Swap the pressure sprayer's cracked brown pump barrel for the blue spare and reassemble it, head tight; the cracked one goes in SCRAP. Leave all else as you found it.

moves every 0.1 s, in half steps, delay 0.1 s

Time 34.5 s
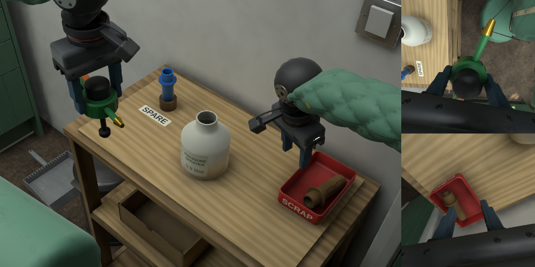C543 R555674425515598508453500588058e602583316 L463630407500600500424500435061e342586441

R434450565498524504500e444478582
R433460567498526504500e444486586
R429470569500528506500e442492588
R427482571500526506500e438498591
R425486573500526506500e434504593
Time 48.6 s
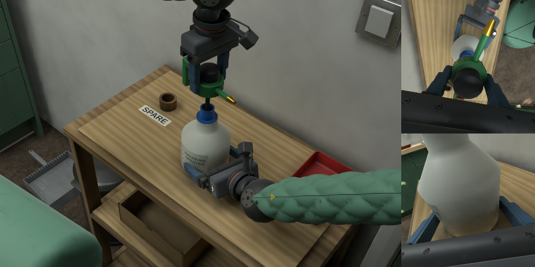C543 R512700441451531581586500552107e607601329 L511650444500600500424500435061e386584456

L500558498e517520517
L500556498e517522517
L500548498e517522515
L500536496e515518513
L500526496e515514511
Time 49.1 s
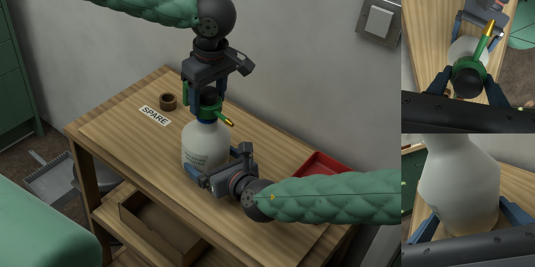C543 R512700441451531581586500552107e607601329 L511664444500600500424500435061e387588459

L500520498
L500516498
L500510496
hold
hold
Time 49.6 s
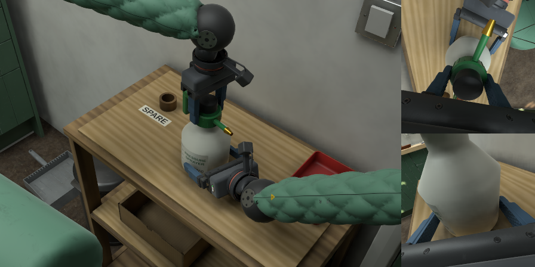C543 R512700441451531581586500552107e607601329 L511669444500600500424500435061e388590460

L500496498
hold
L500502498
L500508498
L500508498
L500504498500502500500
R500496498 L500502496500516502500
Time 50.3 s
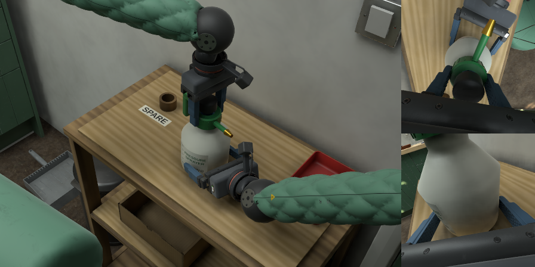C543 R512700441451531581586500551107e607600329 L511670444500600500424500435061e388591461

L500502496500536502500
L500502496500568500500e509528517
L500502496500594500500
L498502496500604500500e510544525
L500502496500606500500
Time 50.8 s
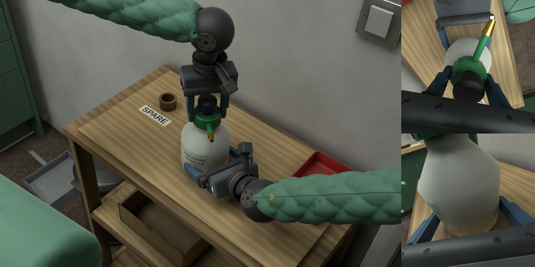C543 R512700441451531581586500551107e607600329 L511670444500600500400500497061e388597465

L500502496500610500500e510542523
L500502496500610500500
L498502496500606500500e509542519
L498502496500608500500
L498502496500610500500e509540517
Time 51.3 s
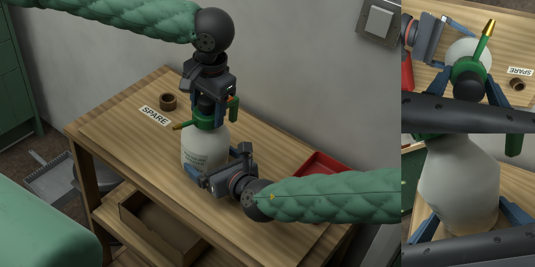C543 R512700441451531581586500552107e607600329 L511670444500600500446500584061e388607470

L498502496500608500500
L498500496500608502500e513534515
L498500498500610502500
L498500498500608500500e511534513
L498500498500606500500
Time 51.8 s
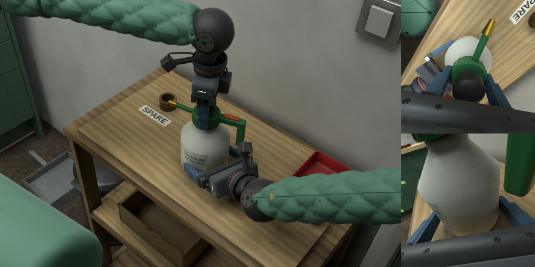C543 R512700441451531581586500552107e607600329 L511671444500600500543500590061e388615473

L498500498500606502500e513534513
L500500498500608502500
L500500498500608502500e513530511
L498500498500608500500
L498498498500608500500e511530509
